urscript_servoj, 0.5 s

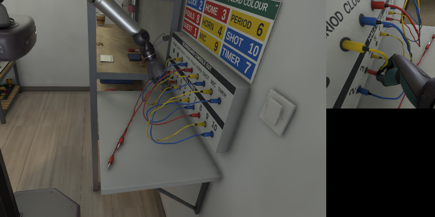R joints -51 84 -47 71 29 26 128, 685 178 148, 57 28 -77, 0 -94 -34, 0, tips 15 39 124, 16 55 126, 7 44 72, -9 40 64, -21 39 58. Torso joints 948. Base. Camera 350 -807 607, 28 81 -51, 96 -25 13
servoj([-0.8938, 1.4598, -0.8175, 1.2420, 0.5008, 0.4462, 2.2389])
rq_move(255)
set_thumb([0.015, 0.039, 0.124])
set_index([0.016, 0.055, 0.126])
set_middle([0.007, 0.044, 0.072])
set_ring([-0.009, 0.040, 0.064])
set_little([-0.021, 0.039, 0.058])
set_torso([0.948])
set_base([0.000, 0.000, 0.0000])

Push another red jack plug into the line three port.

servoj([-0.8564, 1.4832, -0.8299, 1.1602, 0.4947, 0.4885, 2.2435])
rq_move(254)
set_thumb([0.017, 0.056, 0.118])
set_index([0.019, 0.038, 0.119])
set_middle([0.007, 0.044, 0.066])
set_ring([-0.010, 0.040, 0.059])
set_little([-0.021, 0.040, 0.054])
set_base([0.000, 0.000, -0.0001])
